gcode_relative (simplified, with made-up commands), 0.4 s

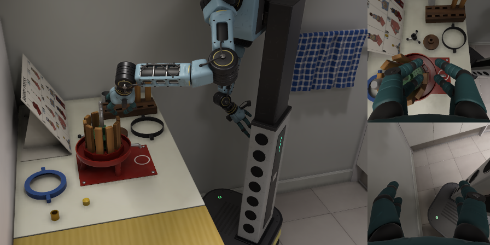R 44 -188 700, -51 -47 -72, -56 82 -13, 112, tips 19 -66 131, 19 66 131, -19 66 131, -19 -66 131. L 305 505 1057, 42 -37 -83, -71 -70 -4, 21, tips 19 19 131, 19 -19 131, -19 -19 131, -19 18 131. Base. Camera -548 1636 1857, 40 -76 -52, -88 -48 3

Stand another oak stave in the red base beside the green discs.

T1 G91 G1 X-0.3 Y-0.2 Z-0.1
T2 G91 G1 X25.7 Y-53.0 Z18.0 A-0.4 B-0.3 C12.7 S21.5
